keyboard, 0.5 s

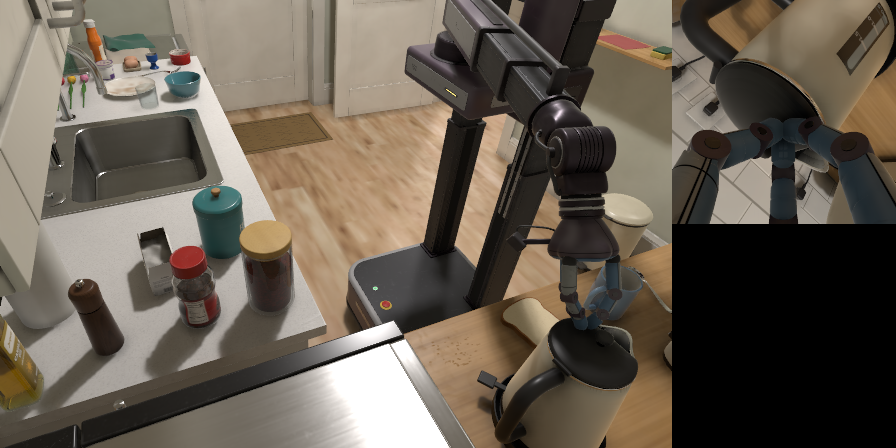R 380 518 424, 7 80 -60, 82 30 49, 0, tips 0 -8 147, 6 3 147, -7 3 147. Camera 744, 2 63 77, 100 -2 0

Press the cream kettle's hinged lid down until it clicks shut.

> f3 i1 index 1 0 1
